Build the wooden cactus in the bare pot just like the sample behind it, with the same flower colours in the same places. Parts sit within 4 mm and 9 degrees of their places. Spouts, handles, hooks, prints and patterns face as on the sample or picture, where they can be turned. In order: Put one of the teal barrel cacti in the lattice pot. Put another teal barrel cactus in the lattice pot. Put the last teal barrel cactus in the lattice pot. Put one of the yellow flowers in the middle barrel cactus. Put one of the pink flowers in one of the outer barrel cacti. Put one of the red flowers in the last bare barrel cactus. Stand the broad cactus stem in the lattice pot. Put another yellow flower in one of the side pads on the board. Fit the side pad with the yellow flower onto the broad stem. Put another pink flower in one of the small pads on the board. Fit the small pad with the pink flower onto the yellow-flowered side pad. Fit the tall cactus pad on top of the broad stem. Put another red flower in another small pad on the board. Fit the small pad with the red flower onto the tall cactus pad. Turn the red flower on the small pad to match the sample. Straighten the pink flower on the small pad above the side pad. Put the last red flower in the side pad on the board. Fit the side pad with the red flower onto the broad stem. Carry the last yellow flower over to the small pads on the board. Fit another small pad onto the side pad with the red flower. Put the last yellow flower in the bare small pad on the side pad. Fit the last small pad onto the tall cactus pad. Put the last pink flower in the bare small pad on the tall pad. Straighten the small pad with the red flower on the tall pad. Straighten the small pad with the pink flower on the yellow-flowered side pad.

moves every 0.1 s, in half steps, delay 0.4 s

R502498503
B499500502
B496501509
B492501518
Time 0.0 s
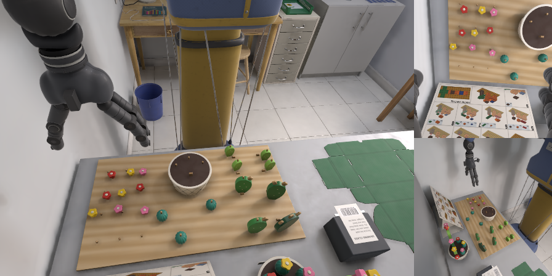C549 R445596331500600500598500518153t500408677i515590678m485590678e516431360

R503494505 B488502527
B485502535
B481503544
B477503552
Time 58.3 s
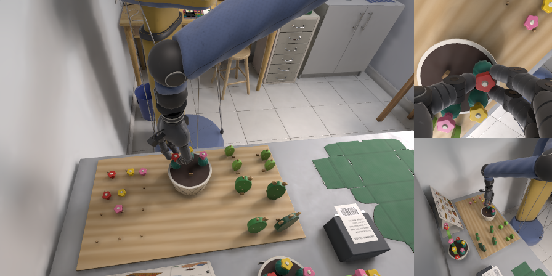C549 R479652362499600505429496570017t500479676i515518677m485518678e572516385

R566460469499510498500t500499500i500502500m500503500
R589478460497510499500t500498501
R594490457498510501500
R594498457500510500500i500501501
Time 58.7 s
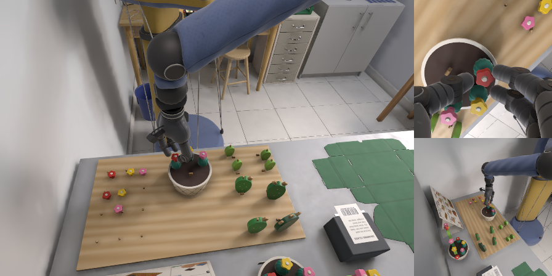C549 R479647362499600505429496571022t500477676i515521678m485521678e573512386

R592498453499510498500
R593500455497510499500i500501500
R592498458497508499500e522480528
R594498457496508498500
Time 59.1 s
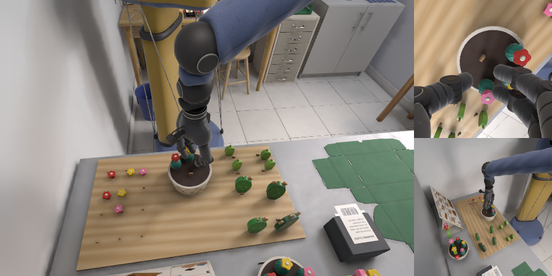C549 R494642355499600504434497575026t500475676i515523678m485524678e582504395

R594498457496510498500
R594500457497510499500
R593498455497510499500
R591498456497510499500
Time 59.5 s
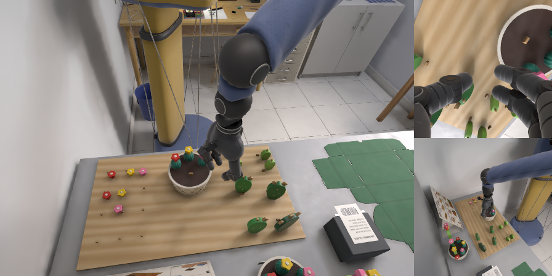C549 R516642344499600503440497580027t500475677i515524678m485524678e588500402

R592498458499510498500
R594500457498508497500
R591504456496508498500e494504492
R583516462497510499500e489512484
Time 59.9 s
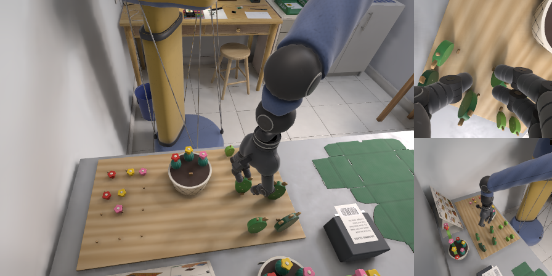C549 R534642335500600502446498584027t500475677i515524678m485524678e591497407

R569530469497510499500
R539538483
R514538495498502497500
R498522501
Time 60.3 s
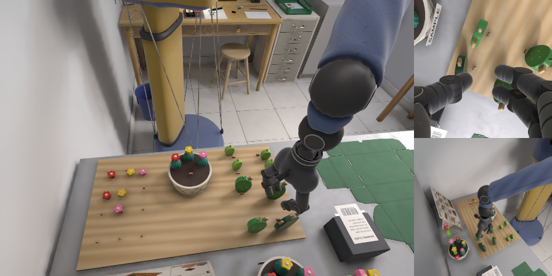C549 R557643324500600501452499588027t500475677i515524678m485524678e592496408

hold
R498496504
hold
hold
